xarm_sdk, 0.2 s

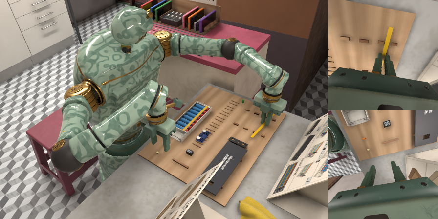R 468 -199 139, -1 0 -100, 100 -2 -1, 44. L 674 209 23, 0 -5 -100, 100 -9 1, 9. Base. Camera 916 -653 851, -51 55 -66, 78 62 -8
right.set_servo_cartesian([467.7, -199.3, 139.3, -179.7, -0.3, 88.8])
right.set_gripper_position(340)
left.set_servo_cartesian([673.9, 208.6, 23.1, 179.7, 2.8, 85.0])
left.set_gripper_position(69)
base.move(0.0, 0.0, 0.0)

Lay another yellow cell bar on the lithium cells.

left.set_servo_cartesian([673.2, 208.3, 31.4, 179.7, 2.8, 85.0])
left.set_gripper_position(0)
base.move(0.1, -0.1, 0.0)
